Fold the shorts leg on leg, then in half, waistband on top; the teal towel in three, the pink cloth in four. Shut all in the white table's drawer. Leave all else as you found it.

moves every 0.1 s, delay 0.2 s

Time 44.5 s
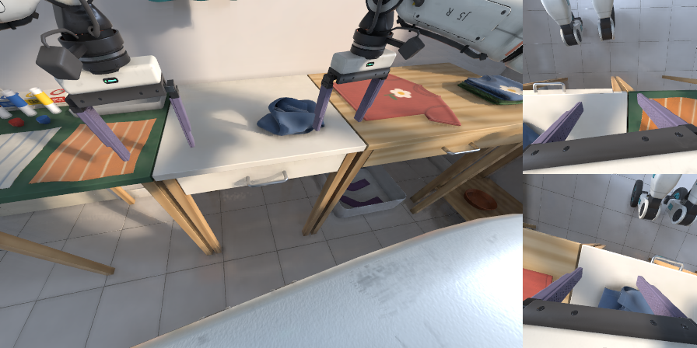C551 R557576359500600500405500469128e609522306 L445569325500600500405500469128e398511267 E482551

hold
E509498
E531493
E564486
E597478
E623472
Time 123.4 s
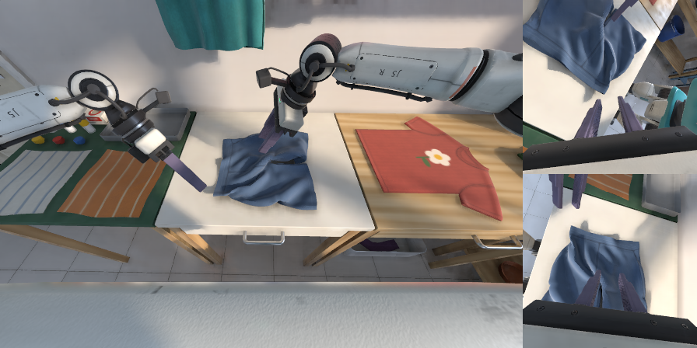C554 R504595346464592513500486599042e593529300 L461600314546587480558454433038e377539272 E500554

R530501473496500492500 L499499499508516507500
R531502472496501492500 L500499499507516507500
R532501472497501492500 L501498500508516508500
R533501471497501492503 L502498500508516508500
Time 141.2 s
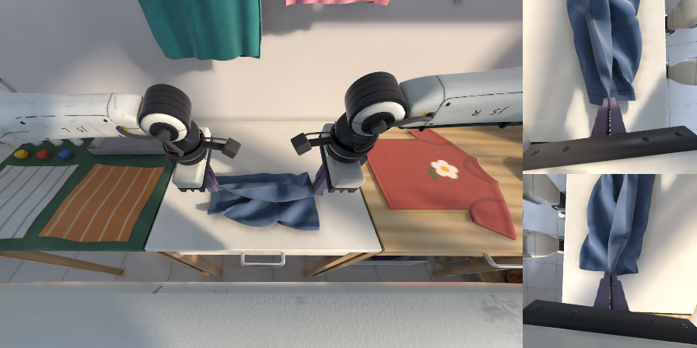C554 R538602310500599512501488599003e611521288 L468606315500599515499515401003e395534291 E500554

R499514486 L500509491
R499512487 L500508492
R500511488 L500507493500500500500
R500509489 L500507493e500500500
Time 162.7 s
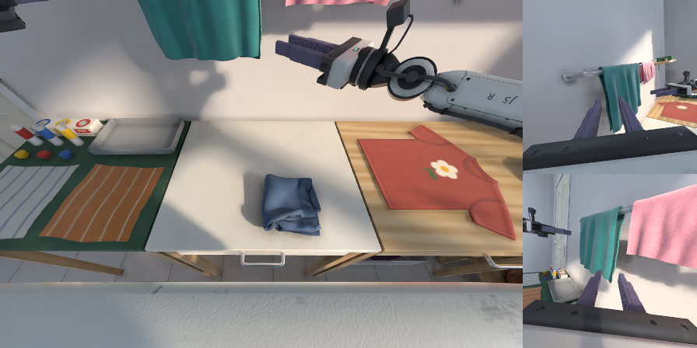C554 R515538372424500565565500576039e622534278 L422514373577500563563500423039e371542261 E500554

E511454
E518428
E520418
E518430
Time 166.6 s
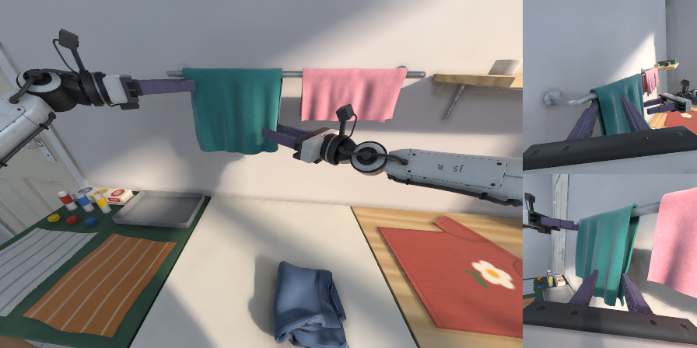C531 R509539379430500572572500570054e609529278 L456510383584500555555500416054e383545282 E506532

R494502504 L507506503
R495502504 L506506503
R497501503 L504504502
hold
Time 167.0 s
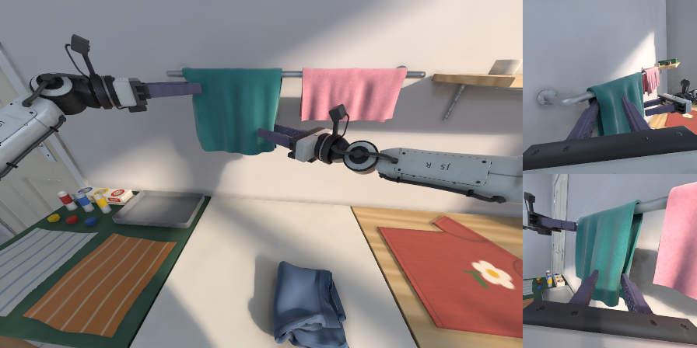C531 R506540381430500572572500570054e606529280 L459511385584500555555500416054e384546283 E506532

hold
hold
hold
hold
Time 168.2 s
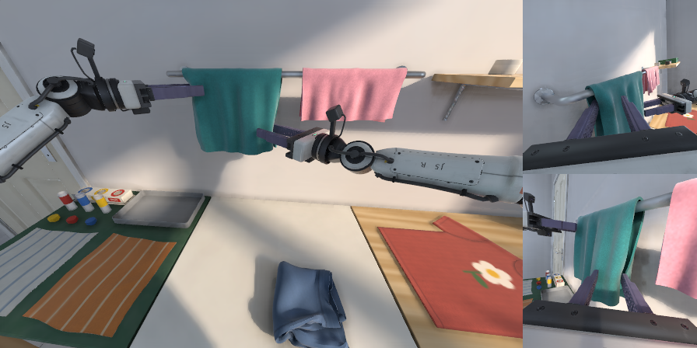C531 R506540382430500572572500570054e605529281 L460512385584500555555500416054e384546284 E506532

hold
hold
hold
hold
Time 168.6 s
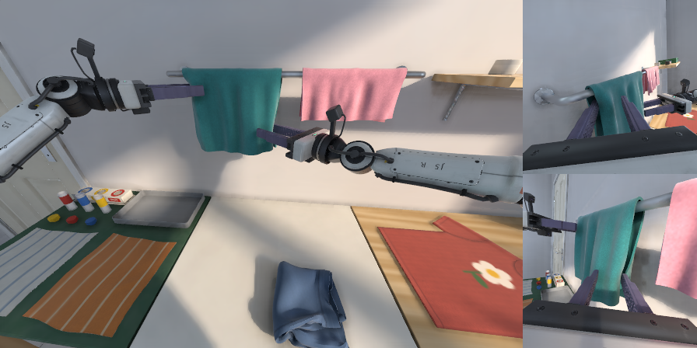C531 R506540382431500572572500569054e605529281 L460512385584500555555500416054e384546284 E506532

L500500500500500500506
R503501498 L501502501
R506502496 L502504503500500500512
R508503495 L503505504
R508503494 L503506503500500500506
R508503494 L502508503
R508504494500500500503 L502508503
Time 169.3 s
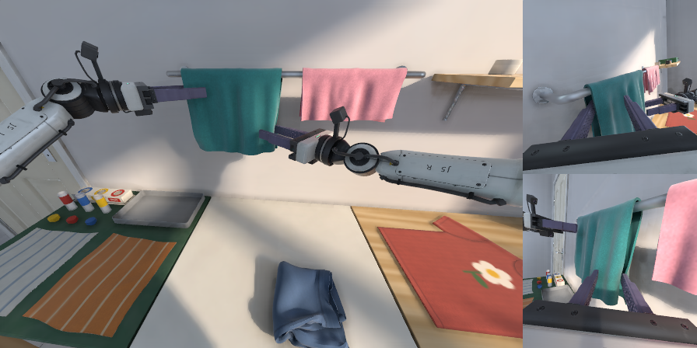C531 R508541380431500572572500569054e608530279 L461514386584500555555500416066e385547284 E506532

R507505494 L502509502
R507504493500500501504 L502510502500500500503
R508505492 L502511502
R508506492 L502512502
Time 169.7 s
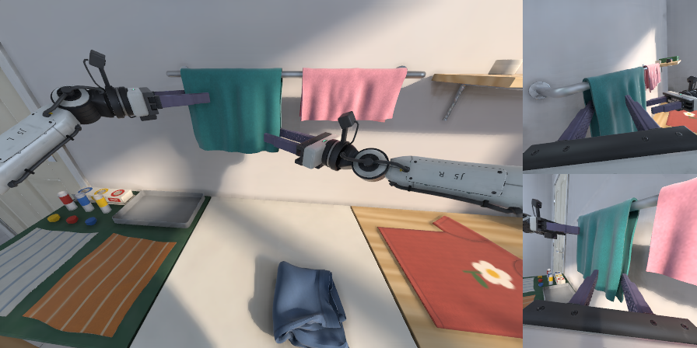C531 R511542378431500572572500569054e611532277 L462517387584500555555500416072e386548285 E506532

R508507493 L502514501
R508507492500500500504 L502515501500500500503
R508508491 L502516501
R508509491 L503517501
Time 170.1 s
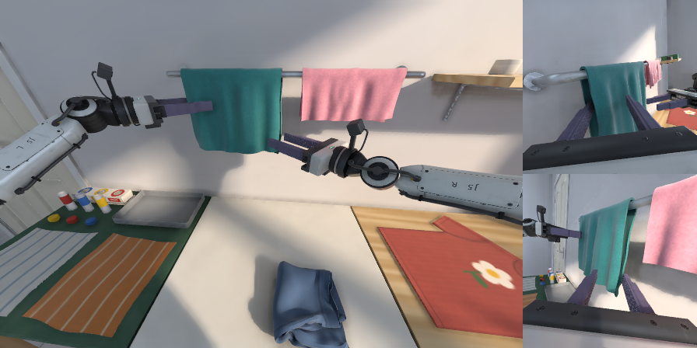C531 R514545374431499572572500569058e615534274 L462522388584500555555500416075e386551284 E506532

R508509491 L502518501
R507508492 L501517501
R504505495 L501511501e499503498
R501501498500500500503 Le499499499
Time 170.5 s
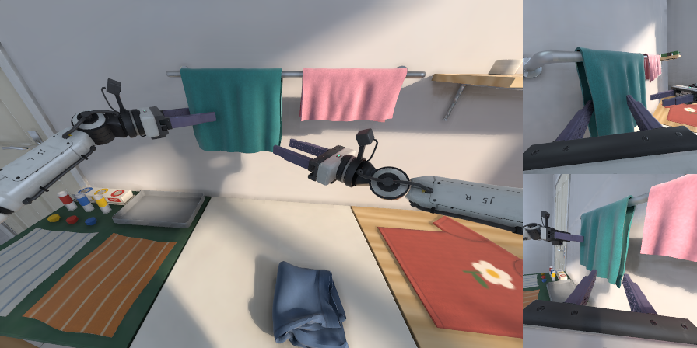C531 R518549370431500572572500569062e619537270 L463530389584500555555500416078e386555284 E506532

hold
hold
hold
R500500500500500500503
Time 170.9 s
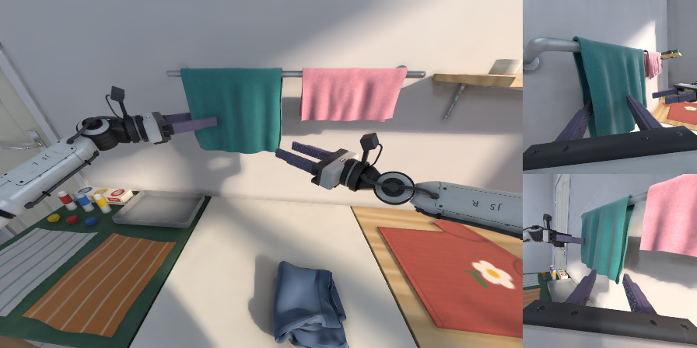C531 R519550369431500572572500569062e620538269 L464533389584500555555501416078e386555283 E506532

hold
hold
hold
L500508499
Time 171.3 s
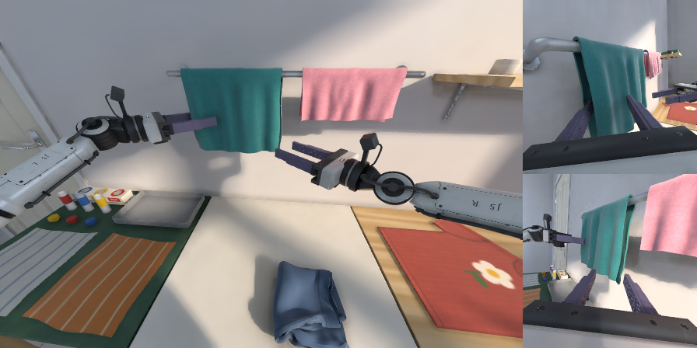C531 R519550369431500572572500569065e620538269 L464533389584500555555501416078e386555283 E506532

L500516499
L500519500
L501518500
L501518499
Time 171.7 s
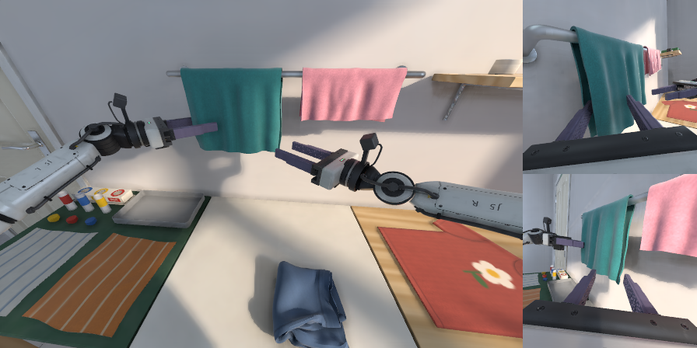C531 R519550369431500572572500569065e620538269 L464537389584500555555501416078e385557283 E506532

L501518499
L501518500
L501518500
L500519499
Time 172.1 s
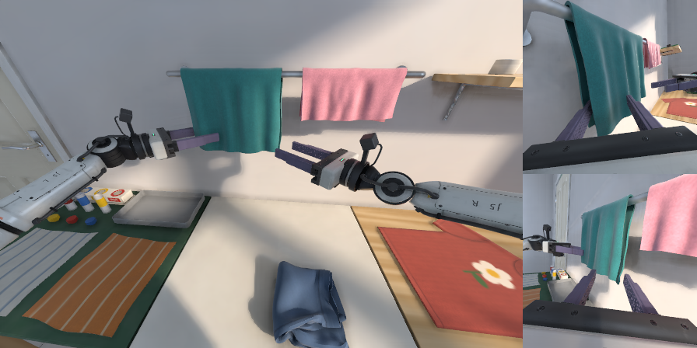C531 R519550369431500572572500569065e620538269 L464545388584500555555501416078e386561281 E506532

L500518499
L500510500
hold
hold
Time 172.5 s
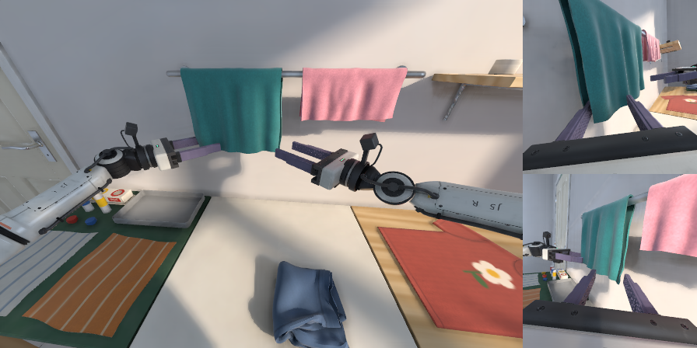C531 R519550369431500572572500569065e620538269 L464553388584500555555500416078e386565280 E506532

L497501502499500500488
L493501504500500500475
L493501505
L494501505500500500474
L494500504
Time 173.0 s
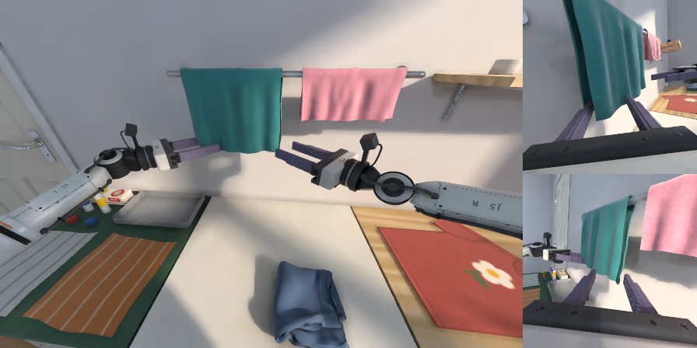C531 R519550369431500572572500569065e620538269 L463553389584500555555500416066e387566281 E506532

L494500504500500500490
L495501504500500500490
L496500503500500500490
L496500502500500500490
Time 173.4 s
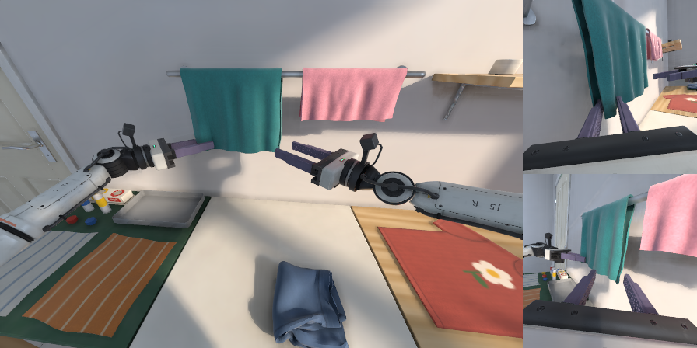C531 R519550369431500572572500569065e620538269 L460554391584500555555500416030e387566282 E506532

L497500502500500500490
hold
L499501500500500500492
L500501500
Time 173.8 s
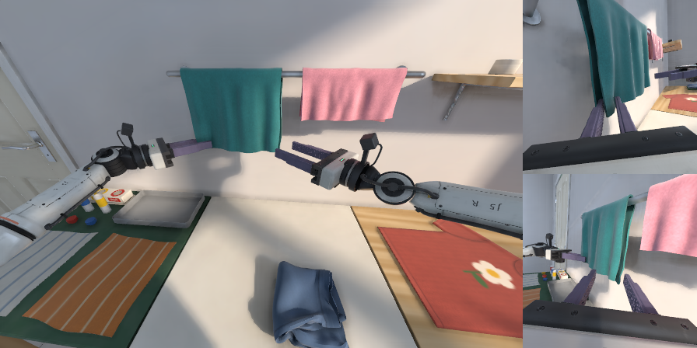C531 R519550369431500572572500569065e620538269 L459554392584500555555500416020e388566282 E506532

L500500500500499500493
L500500501500499500494
hold
L499500500
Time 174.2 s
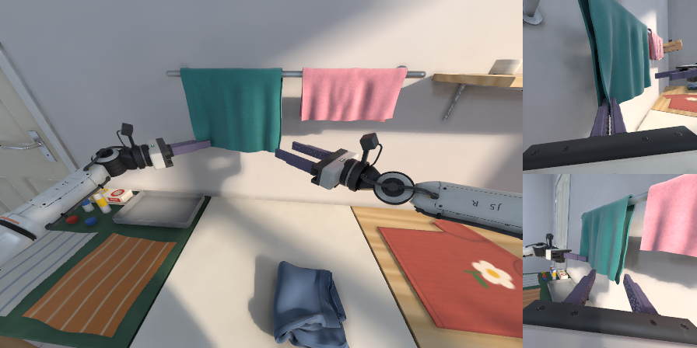C531 R519550369431500572572500569065e620538269 L458554392583500555555500417004e388566282 E506532

hold
hold
hold
hold
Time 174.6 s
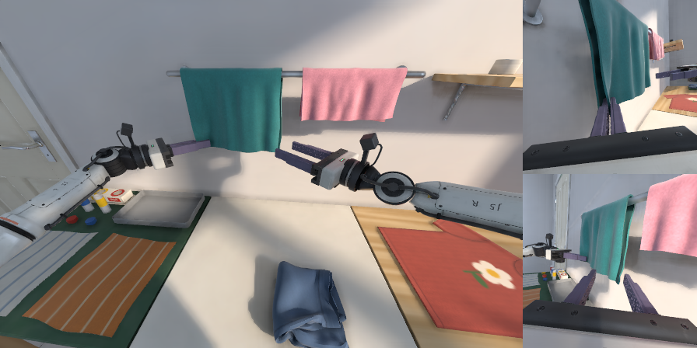C531 R519550369431500572572500569065e620538269 L458554392583500555555500417004e388566282 E506532

hold
hold
hold
hold
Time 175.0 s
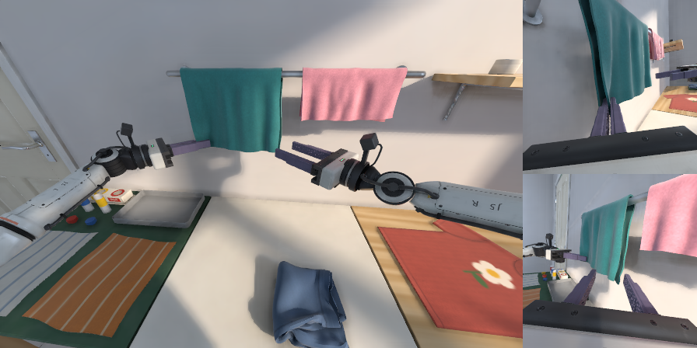C531 R519550369431500572572500569065e620538269 L458554392583500555555500417004e388566282 E506532

hold
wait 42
L499500499
L498500497
L497499495
